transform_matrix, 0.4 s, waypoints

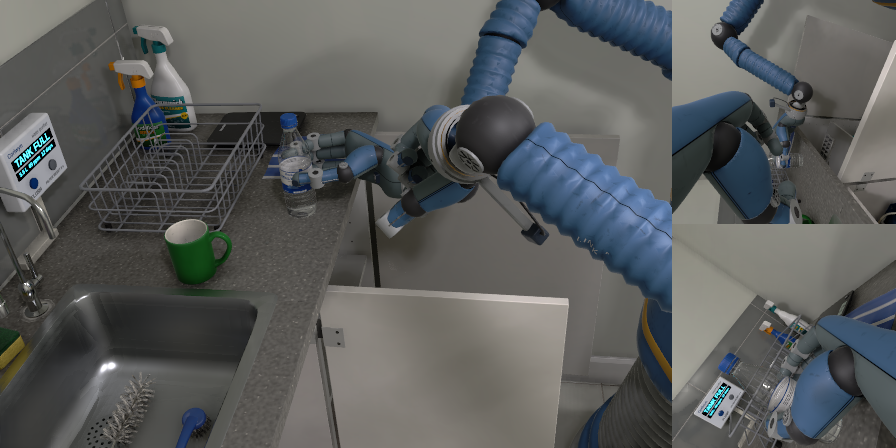R 871 -9 1011, 89 45 -1, 45 -89 2, 56, tips 28 32 198, 37 114 200, 7 114 200, -22 115 194. L 626 316 1144, 68 -19 -71, 24 97 -3, 29, tips 29 -37 178, 30 -113 180, 11 -70 119, -19 -65 106. Camera 489 1186 1719, 21 -80 -56, -98 -19 -10
right matrix: -0.004 0.453 0.892 0.871 0.022 -0.891 0.453 -0.009 1.000 0.022 -0.006 1.011; gripper: 0.056; thumb: 0.028 0.032 0.198; index: 0.037 0.114 0.200; middle: 0.007 0.114 0.200; ring: -0.022 0.115 0.194
left matrix: -0.697 0.236 0.677 0.626 0.147 0.971 -0.187 0.316 -0.702 -0.031 -0.712 1.144; gripper: 0.029; thumb: 0.029 -0.037 0.178; index: 0.030 -0.113 0.180; middle: 0.011 -0.070 0.119; ring: -0.019 -0.065 0.106

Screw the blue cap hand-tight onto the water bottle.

right matrix: -0.004 0.453 0.892 0.872 0.022 -0.891 0.453 -0.009 1.000 0.021 -0.007 1.011; gripper: 0.066; thumb: 0.028 0.027 0.198; index: 0.037 0.120 0.200; middle: 0.007 0.121 0.200; ring: -0.022 0.121 0.194
left index: 0.031 -0.114 0.180; middle: 0.011 -0.070 0.120; ring: -0.019 -0.065 0.105
